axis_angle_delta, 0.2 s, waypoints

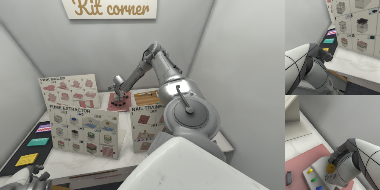R 713 -478 65, 0 -1 -100, 91 -42 0, 31, tips 15 27 134, 26 74 136, 7 75 136, -11 43 71. L 469 134 133, 0 0 -100, -100 0 0, 104, tips 9 10 133, 25 -112 135, 6 -113 135, -11 -113 131. Base. Head -53 41. Camera 106 -69 661, 45 -60 -66, -79 -61 0

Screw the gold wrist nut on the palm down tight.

right position: -0.1 0.0 0.1; rotation: 0.01 0.00 1.00 50.3; gripper: 3.3; thumb: 0.0 0.0 0.0; index: 0.0 0.0 0.0; middle: 0.0 0.0 0.0; ring: 0.0 0.0 -0.1
left position: 0.0 0.0 -0.1; rotation: -0.38 -0.88 0.28 0.1
base: 0.0 0.0 0.0
head: 0.1 0.0
